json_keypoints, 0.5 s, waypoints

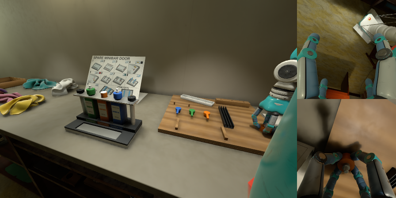R 77 -639 835, 1 0 -100, 100 6 1, 25, tips 0 -20 122, 19 0 123, 0 18 123, -19 0 123. L 346 300 1219, 0 0 -100, 0 -100 0, 126, tips 0 73 123, 73 0 123, 0 -73 123, -73 0 123. Base. Head -46 23. Camera 141 -66 1110, 64 -66 -39, -72 -70 0
{"right": {"points": [75.9, -639.1, 954.8, 54.4, -640.8, 834.6, 99.6, -637.9, 835.0], "thumb": [0.0, -20.4, 122.4], "index": [19.2, 0.0, 122.6], "middle": [0.0, 18.3, 122.8], "ring": [-19.4, 0.0, 122.6]}, "left": {"points": [346.5, 299.9, 1339.5, 346.1, 226.8, 1219.5, 346.3, 372.9, 1219.4], "thumb": [0.0, 72.7, 123.1], "index": [72.8, 0.0, 123.1], "middle": [0.0, -72.8, 123.1], "ring": [-72.8, 0.0, 123.1]}, "base": [0.0, 0.0, 0.000], "head": [-0.797, 0.404]}

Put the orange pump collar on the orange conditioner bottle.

{"right": {"points": [138.6, -587.7, 988.4, 125.7, -595.2, 868.4, 152.7, -580.8, 868.4], "thumb": [0.0, -8.0, 116.5], "index": [-0.3, 0.0, 112.4], "middle": [0.0, -0.4, 113.0], "ring": [0.1, 0.0, 112.4]}, "left": {"points": [347.3, 299.9, 1339.7, 347.0, 226.9, 1219.7, 346.9, 373.0, 1219.7]}, "head": [-0.794, 0.403]}
